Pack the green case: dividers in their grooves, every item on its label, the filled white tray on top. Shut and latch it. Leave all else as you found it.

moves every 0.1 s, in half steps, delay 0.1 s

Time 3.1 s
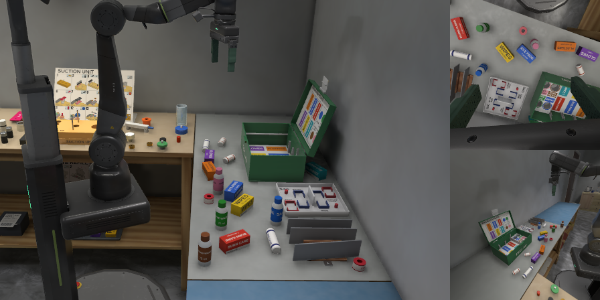C525 R502587600500600500457500590110e414554606

hold
E492510
E473535
E449565
E432586
E431588
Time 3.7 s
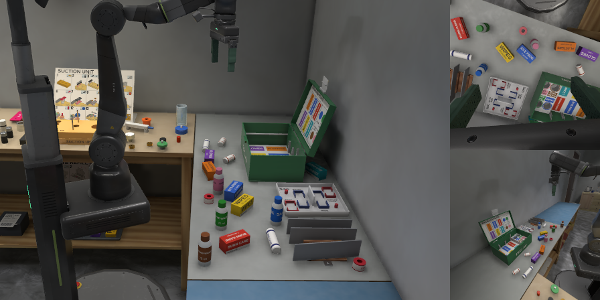C525 R502587600500600500457500590110e414554606

E448566
hold
hold
hold
hold
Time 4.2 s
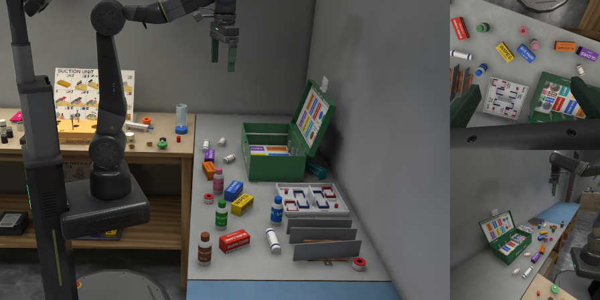C525 R502587600500600500457500590110e414554606

hold
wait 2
B502496500
B508485500
R502500498 B516471500
R507502495 B523459500
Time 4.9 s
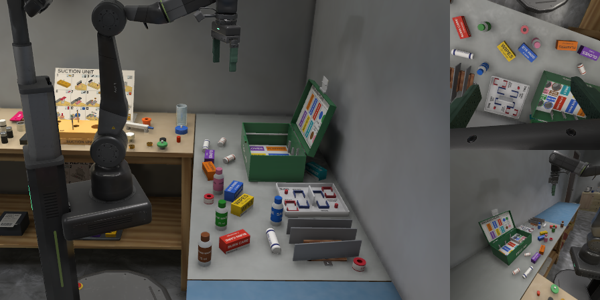C525 R505587598500600500457500590110e416554604

B526452500
B526451500
B524456500
B519466500
B512479500
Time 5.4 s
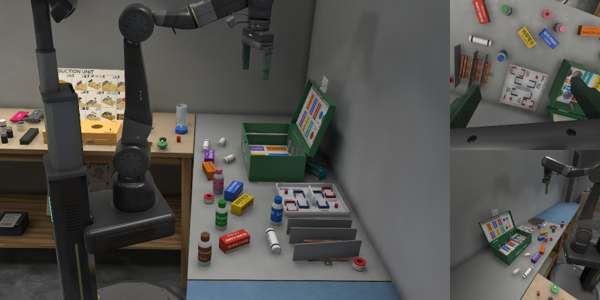C525 R529587581500600500457500590110e438554588

hold
hold
hold
hold
hold
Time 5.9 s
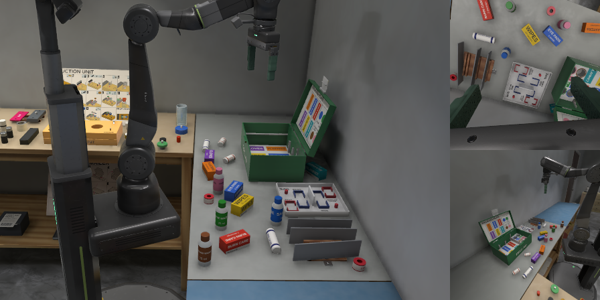C525 R531587580500600500457500590110e443554585

hold
hold
R511504494500502500460
R524514485500506500460
R544542474500510500460
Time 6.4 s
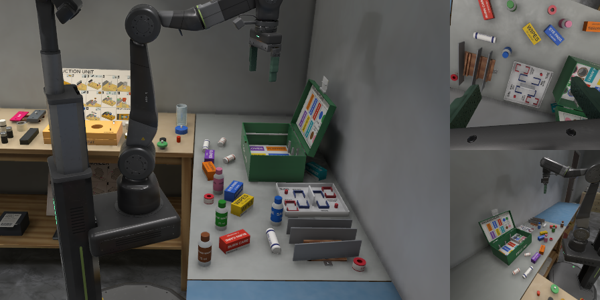C525 R534588578500600500459500591110e445554585

R555570468500514500500
R562586465500514500460
R562586463500514500460
R562586463498514498460
R562586463498514498464
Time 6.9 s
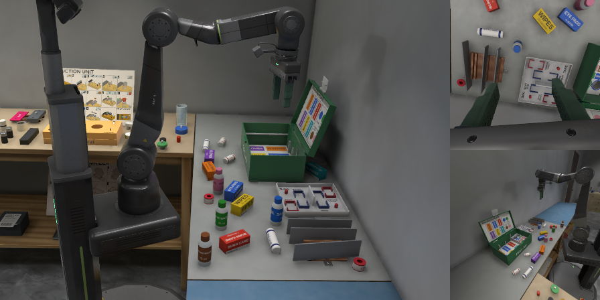C525 R549608569499600501469499595053e456556584

R562584465500514498500
R562584465500514500500
R560584462498514500500
R560584462498516498500
R560584464500514498500
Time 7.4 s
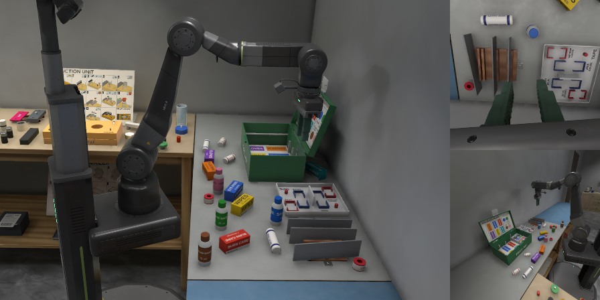C525 R568633558500600500484500599028e479563581

R560586466500514498500
R553592467500512500500
R544596474498510500500
R531600480498508498500
R520598487500506498500
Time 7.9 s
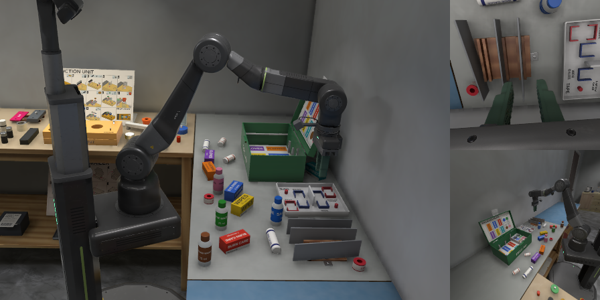C525 R581656551499600500494500600028e494571577

R509580493
R502558500
R498528502
hold
hold
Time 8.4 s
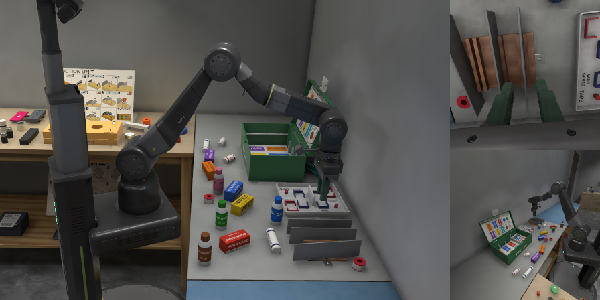C525 R583672549500600500495500600028e502577576

hold
R498498502
hold
R495496503
R493496503
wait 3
R504520499
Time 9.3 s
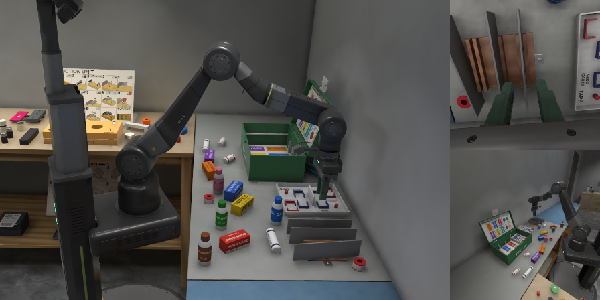C525 R582672550500600500495500600028e501576576

R508542497
R507566497
R502576498
R500570498
R500554500
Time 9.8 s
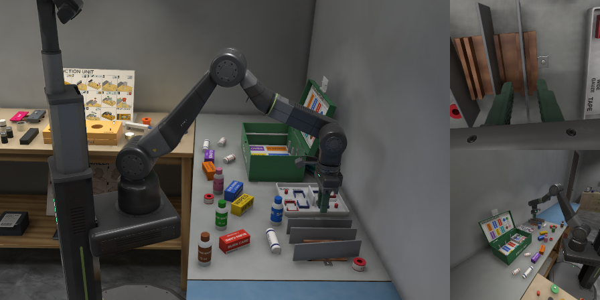C525 R584685549500600500495500600028e507582575

R498540502
R498530502
R498516500
R498506500
hold
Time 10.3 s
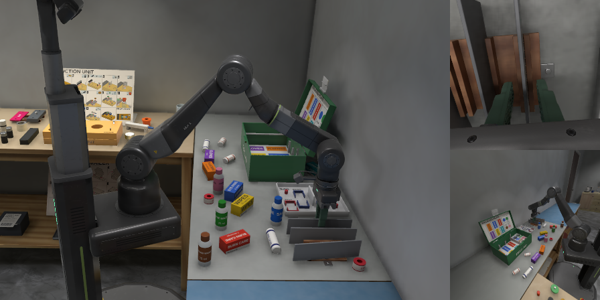C525 R584696549500600500495500600028e512586574

R498498502498502500472
hold
R498496502500500500500
hold
hold
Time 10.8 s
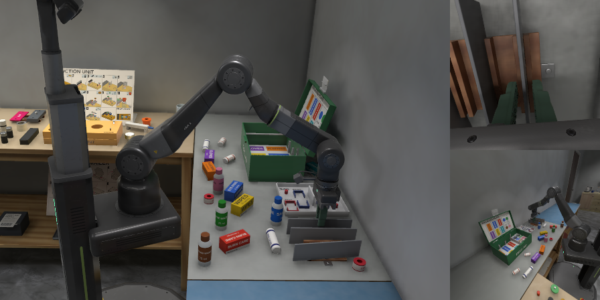C525 R584696549500600500496500600003e512586574

hold
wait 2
R498470502
R498438502
R495408503
R494396511
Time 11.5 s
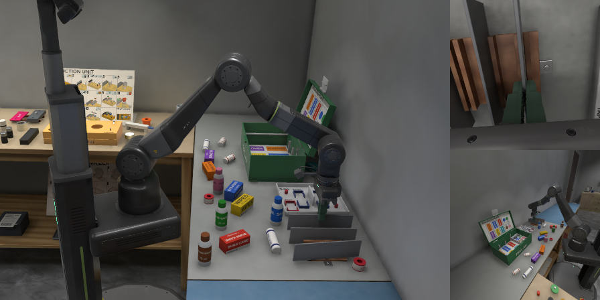C525 R584690549500600500496500600003e509583575

R487398534500502500500
R481410560500504500500
R474438583500506500500
R469462599500506500500
R466480608500506500500
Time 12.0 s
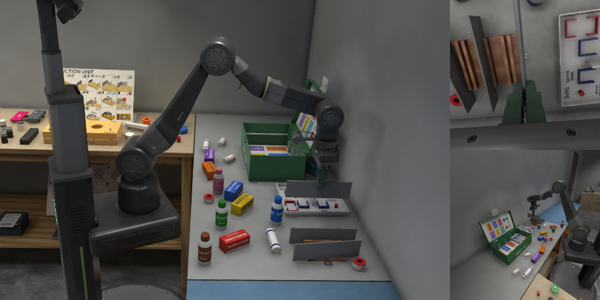C525 R580666563500600500499500600003e495571583

R466486610502506500500
R466488608502506500500
R466486608500506500500
R464488610500508500500
R466488610502508500500
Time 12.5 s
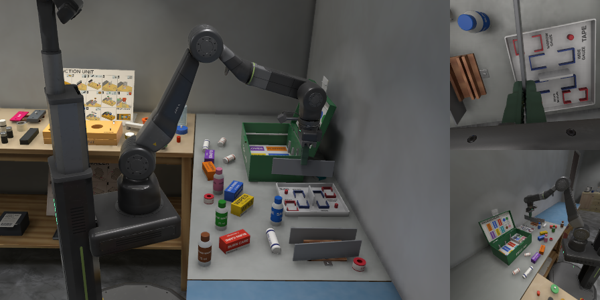C525 R572662593500600499505501600003e485566594

R466488608502506500500
R466488608500506500500
R468488608500506500500
R472488609502506500500
R476488610502506500500
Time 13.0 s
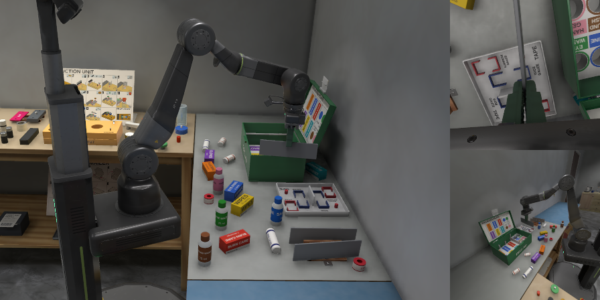C525 R563659622500600499511501599003e479565604

R478488610502508500500
R482488611500508500500
R486488611500506500500
R488488611502506500500
R490488612502506498500
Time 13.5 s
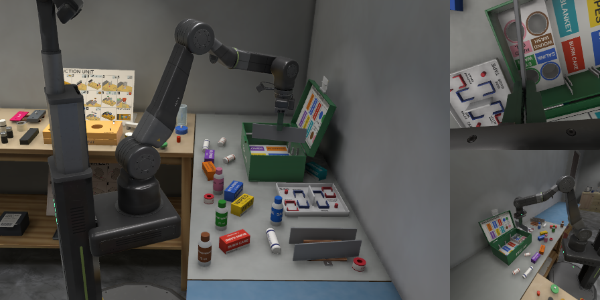C525 R559657649500600499517501598003e479567614

R492488612502506498500
R492488612502506500500
R492488612500506500500
R492492610500506500500
R492506608502506500500
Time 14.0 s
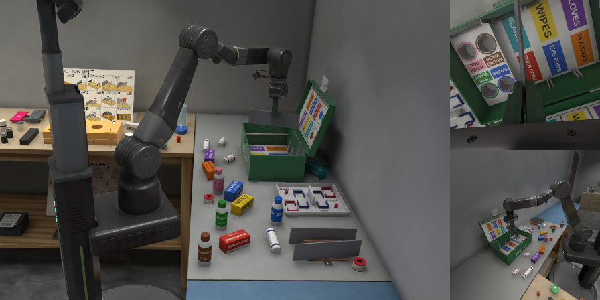C525 R557654679500600499523501597003e482575629

R493526600502506500500
R493560576502506500500
R495586548
R499586520500494500500
R499572504500486498500
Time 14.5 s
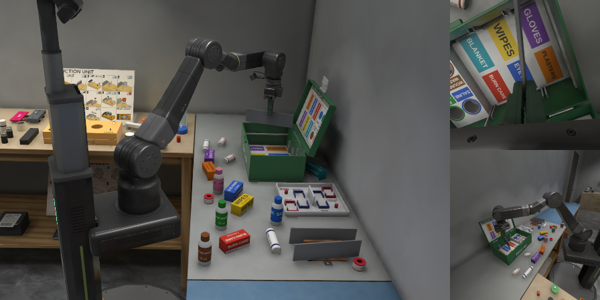C525 R555666703500600500528500596003e486588644

R498546498502478498500
R499524496502472500500
R499514496500470500500
R498514498500472500500
R498510498500476500500
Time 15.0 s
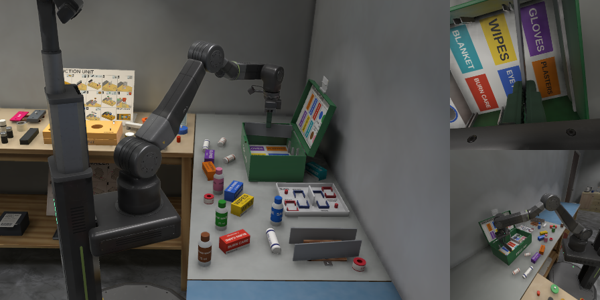C525 R555678704500600500505500600003e487591647

R499508496500482500500
R497508495500490502500
hold
hold
hold
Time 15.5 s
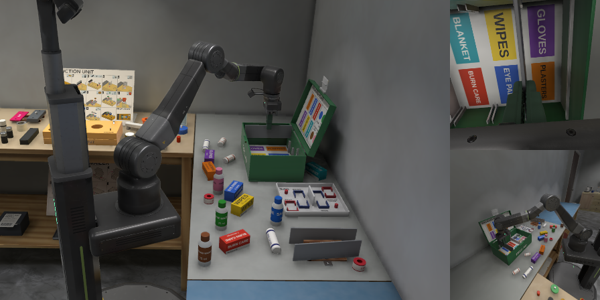C525 R555679704500600500494500600003e488591647

R497514495
R497524495498500502500
R497530495
R497532495
R497538495
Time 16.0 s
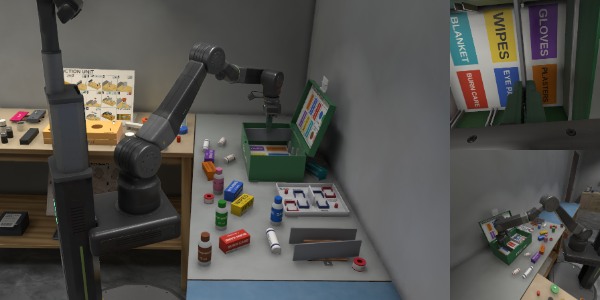C525 R555684703500600500493500600003e489593648

R497544495
R498548498
R496546497
R496538497
R496528497
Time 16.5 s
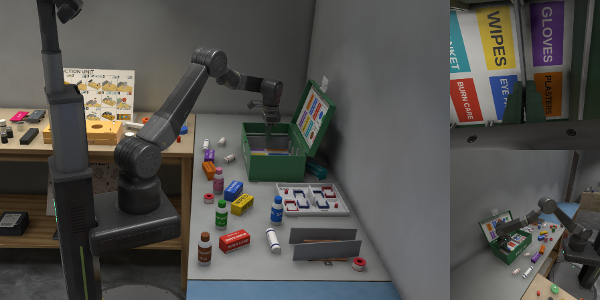C525 R555693703500600500493500600003e490596650

R497520495
R496516497
hold
hold
R498498498500500500500
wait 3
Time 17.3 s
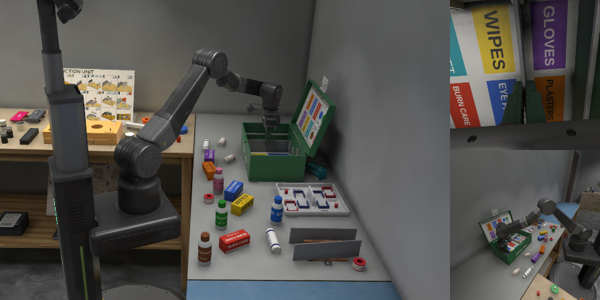C525 R555696703500600499493501600003e491597651

R498498498500500500525
hold
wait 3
R500498498
hold
R498480498
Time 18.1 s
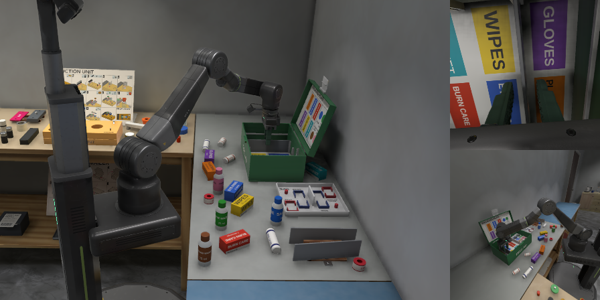C525 R555696703500600499493501600028e491597651

R496454497
R499424492
R500406484
R507422453
R514454417
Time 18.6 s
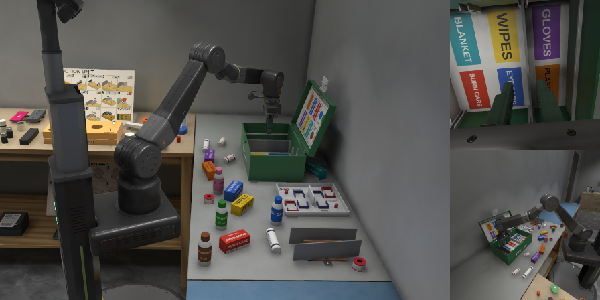C525 R555680701500600500493500600028e488591647

R519480396
R518490391500502500500
R516494389
R516496389
R518496389
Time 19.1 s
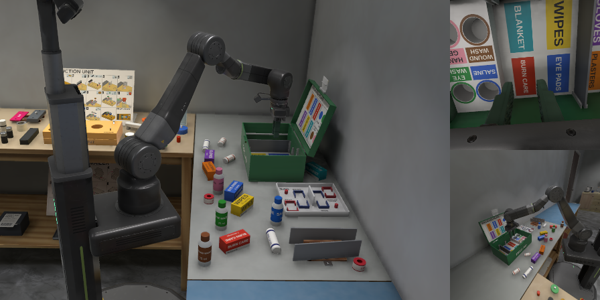C525 R560676674500600500494500600028e488580632

R518496389
R518494389
R518494391
R518494391
R518496389
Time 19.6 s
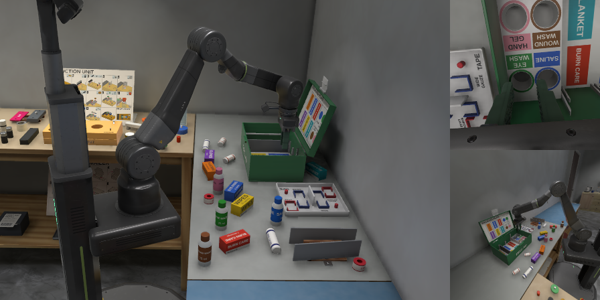C525 R566675642500600500494500600028e489573615

R518496389
R518496391
R516496391498502500500
R516494391
R518494391
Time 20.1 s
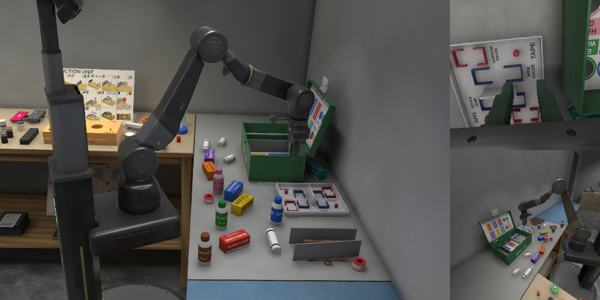C525 R571674615500600500495500600028e490571605

R518494391
R518496391
R516496393
R516496393
R518494391
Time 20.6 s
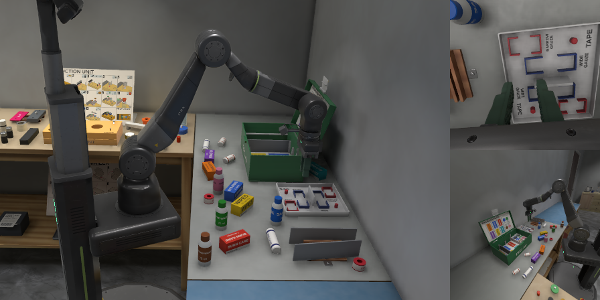C525 R576673586500600500495500600028e494571593

R518494391500502500500
R518496393
R516496393
R516494393
R516494393
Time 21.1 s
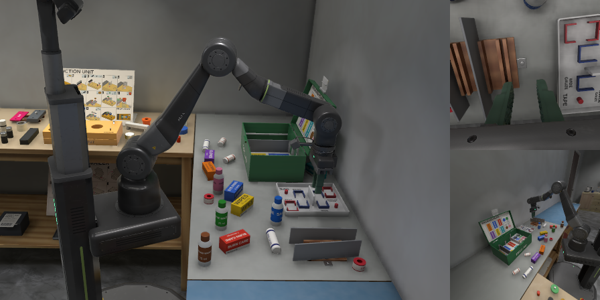C525 R581672557499600500496500600028e499575580

R515496399
R511506425
R507516454
R501514480
hold
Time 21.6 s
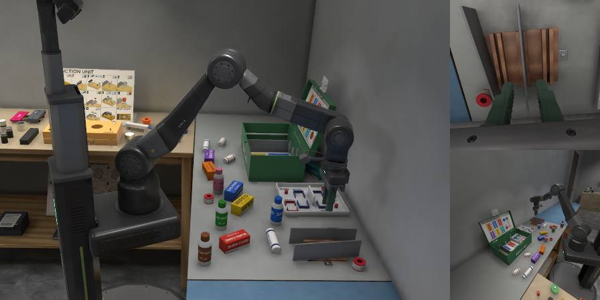C525 R585674537499600500496500600028e505580570

hold
R498498502
R498500502
R498516502
R498534502
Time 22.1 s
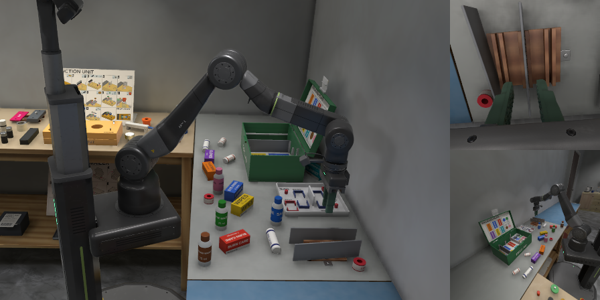C525 R585675536500600500496500600028e506581569

R500554502
R500564502
R498560502
R498548500
R498538500
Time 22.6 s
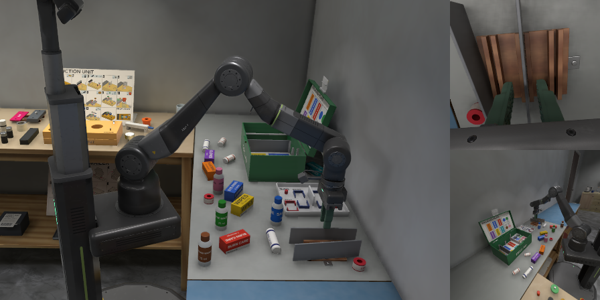C525 R585690537499600500496500600028e510585569

R498532500
R498518502
R498506502
hold
R498498500500500498472
hold
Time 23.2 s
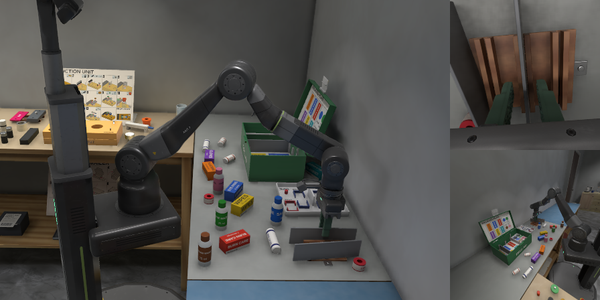C525 R585696536500600500496500600028e513588568

hold
hold
hold
hold
hold
